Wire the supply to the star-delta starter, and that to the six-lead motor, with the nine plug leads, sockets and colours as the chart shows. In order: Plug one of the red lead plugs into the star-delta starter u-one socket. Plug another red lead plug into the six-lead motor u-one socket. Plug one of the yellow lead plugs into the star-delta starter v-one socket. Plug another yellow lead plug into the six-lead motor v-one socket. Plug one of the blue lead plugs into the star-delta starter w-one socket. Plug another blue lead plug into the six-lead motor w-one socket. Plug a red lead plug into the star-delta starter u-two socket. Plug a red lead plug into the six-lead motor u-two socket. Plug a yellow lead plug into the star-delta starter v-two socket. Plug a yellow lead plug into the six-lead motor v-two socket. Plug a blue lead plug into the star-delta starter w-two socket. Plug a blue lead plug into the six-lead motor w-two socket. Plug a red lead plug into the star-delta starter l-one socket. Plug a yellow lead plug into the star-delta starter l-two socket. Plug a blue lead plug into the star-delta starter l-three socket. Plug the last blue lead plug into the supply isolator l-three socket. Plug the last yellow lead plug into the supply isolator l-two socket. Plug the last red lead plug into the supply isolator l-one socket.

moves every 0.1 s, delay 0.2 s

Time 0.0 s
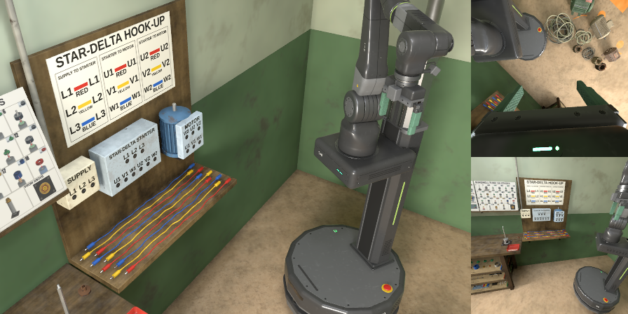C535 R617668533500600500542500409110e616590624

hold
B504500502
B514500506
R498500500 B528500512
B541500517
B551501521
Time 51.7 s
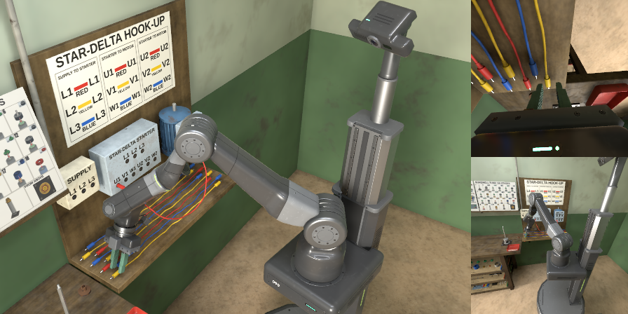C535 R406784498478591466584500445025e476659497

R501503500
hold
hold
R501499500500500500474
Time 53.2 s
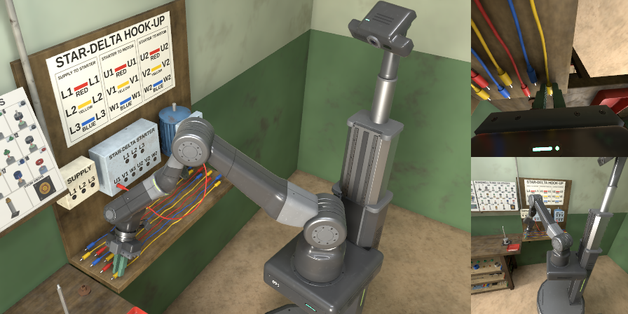C535 R406788497477591466582500443011e475660497

R517455493500521500500
R519446495500523500500
R518438499500523501500
R517433502500522501500
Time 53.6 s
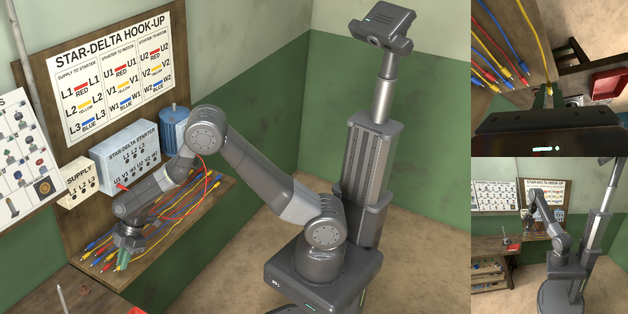C535 R412774494469591473566500425011e485647493

R517430504499522502500
R516429505499522502500
R516430507499522502500
R517431509499521502500
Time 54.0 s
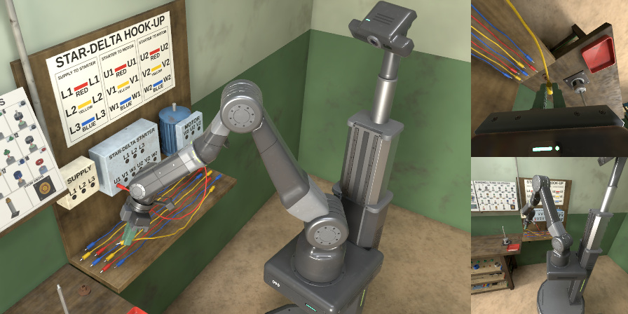C535 R419746495459590484537501407011e508628488

R519434514500519501500
R521437520500517501500
R523440526500514501500
R525442531500512501500
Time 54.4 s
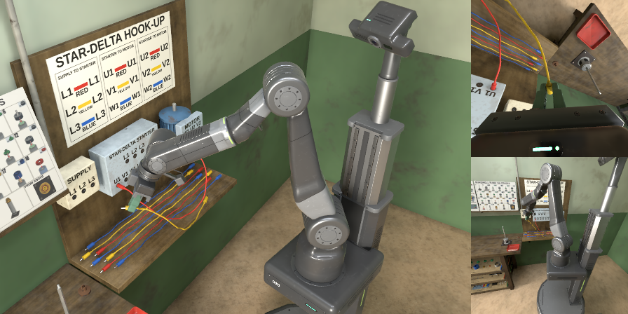C535 R427715499454589497507500400011e533617487

R525444534500511501500
R526445535500511501500
R526445535501511501500
R526444535501510500500
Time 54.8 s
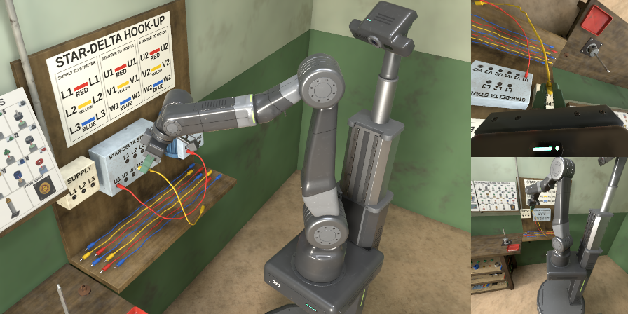C535 R437690512452588506488500401011e551613488

R525445535500510500500
R523447532500511501500
R516456520501511501500
R507467506501512500500
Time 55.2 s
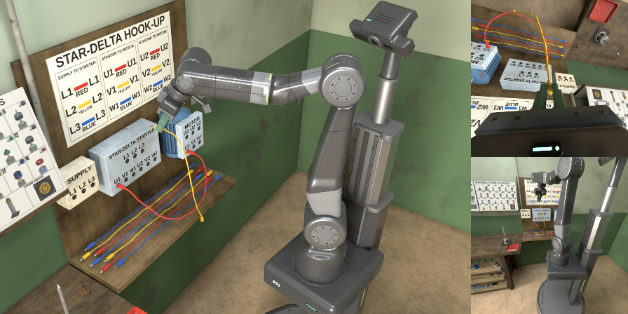C535 R448666528453587514472500404011e563612487

R496488490500512499500
R489508479500510499500
R486530475499508499500
R487546477498506498500
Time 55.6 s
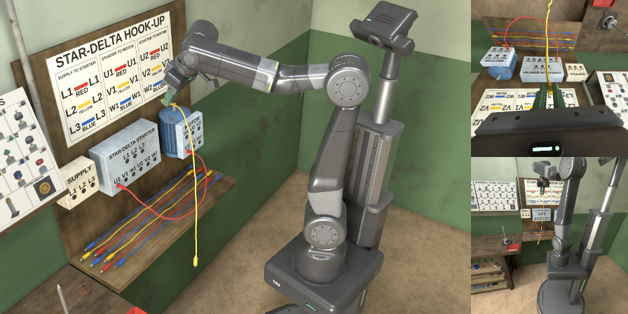C535 R452652532456587522455500411011e564612487

R491558484498503497500
R494564491498502497500
R494565496498501497500
R492564500498501497500
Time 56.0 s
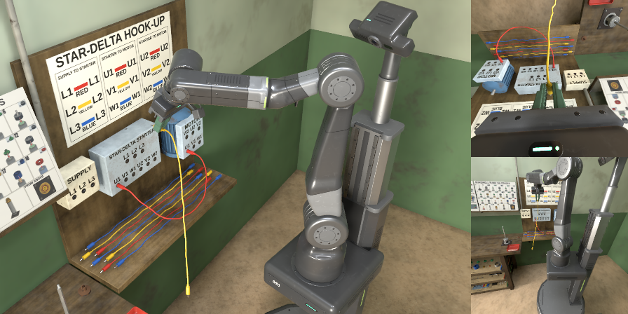C535 R447670523461589525447500415011e559612487

R487560507498501498500
R482556515
R476552523499500499500
R472548529
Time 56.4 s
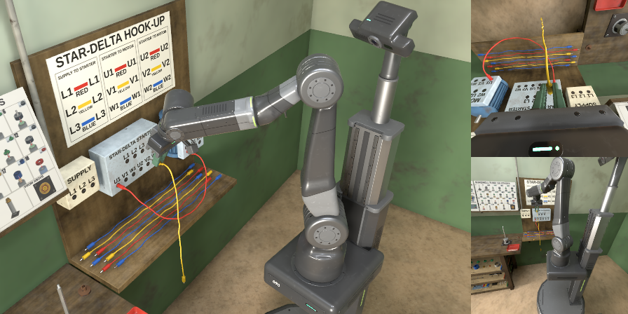C535 R442698523465591523445500416011e547614488

R471544530
R473540529
R475532525
R478524520
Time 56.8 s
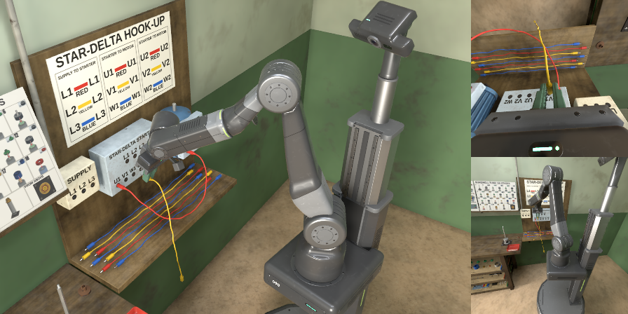C535 R431721535467592522445500417011e525620494

R483515514
R488508510
R492504506
R496502503
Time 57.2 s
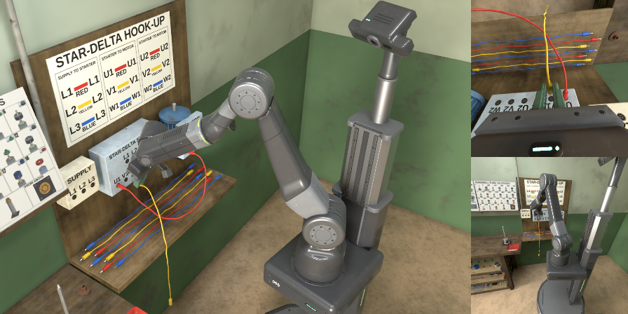C535 R421732544466592522445500416011e510627499

R498500501
hold
hold
hold
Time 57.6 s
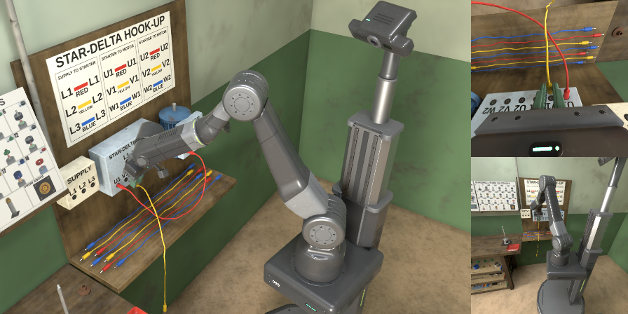C535 R418734545466591522445500416011e508629500

R499499501
R496499503501501501500
R494499504
R494499504
